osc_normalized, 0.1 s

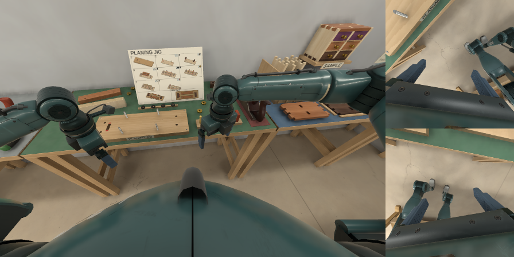R 400 -84 120, 0 0 -100, 50 -86 0, 110. L 336 300 126, 1 1 -100, -71 -70 -1, 110. Base. Head 0 49. Camera 106 0 513, 66 0 -75, 0 -100 0

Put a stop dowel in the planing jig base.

[0.000, 0.000, 0.000, 0.000, 0.000, 0.000, -1.00, 0.000, 0.000, 0.000, 0.000, 0.000, 0.000, -1.00, 0.172, -0.026, 0.036, 0.000, 0.000]
